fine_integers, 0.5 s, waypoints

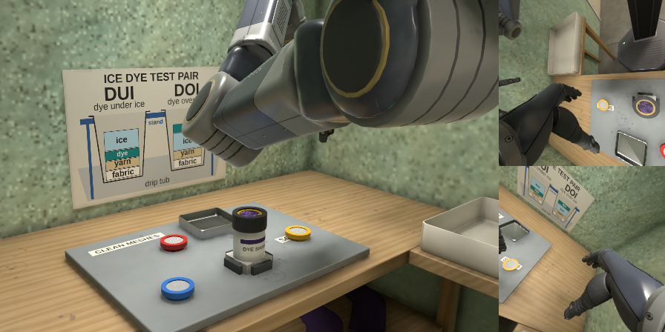R 485 -341 314, 0 0 -100, 100 0 0, 96, tips 15 -12 123, 21 106 124, 4 106 125, -13 107 122, -28 104 102. L 498 -101 256, 40 4 -91, 68 66 33, 96, tips 15 12 123, 21 -106 124, 4 -106 125, -13 -107 122, -28 -104 102. Base. Camera -96 501 398, 74 -62 -26, -64 -77 2
48495,-34103,31410,-22188,-22198,-3,9600,1493,-1203,12306,2112,10563,12424,394,10632,12533,-1256,10667,12163,-2815,10435,10223,49773,-10140,25581,11281,25238,2957,9600,1506,1198,12309,2109,-10568,12423,401,-10622,12529,-1253,-10691,12154,-2814,-10439,10221,0,0,0

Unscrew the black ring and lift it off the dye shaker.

48451,-34092,31406,-22190,-22205,6,9600,1492,-1200,12307,2112,10562,12425,393,10631,12533,-1256,10666,12164,-2815,10434,10224,48608,-3972,20766,16513,25242,1897,9600,1506,1198,12309,2109,-10566,12424,401,-10619,12530,-1253,-10690,12154,-2814,-10437,10222,63,-18,3
